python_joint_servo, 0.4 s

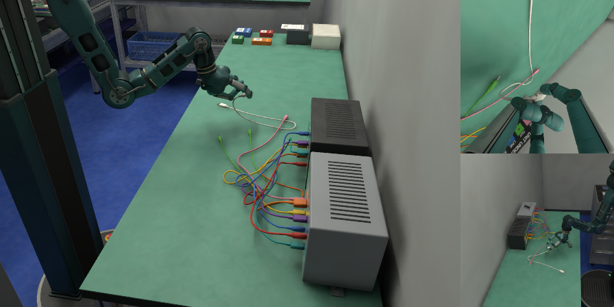R joints -27 10 113 0 -110 -4, 502 224 958, 69 41 -59, 50 31 81, 24, tips 0 30 107, 13 7 153, -14 8 153. Torso joints 730. Base. Camera 660 -893 1488, -15 82 -56, 98 18 -1
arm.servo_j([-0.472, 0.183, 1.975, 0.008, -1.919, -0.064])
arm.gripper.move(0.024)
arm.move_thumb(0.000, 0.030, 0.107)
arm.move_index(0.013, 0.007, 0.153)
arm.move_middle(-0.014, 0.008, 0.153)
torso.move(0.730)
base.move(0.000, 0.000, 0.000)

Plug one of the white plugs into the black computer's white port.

arm.servo_j([-0.450, 0.303, 1.798, -0.041, -1.916, 0.410])
arm.gripper.move(0.009)
arm.move_thumb(0.000, 0.029, 0.106)
arm.move_index(-0.004, -0.002, 0.143)
arm.move_middle(0.005, -0.003, 0.141)
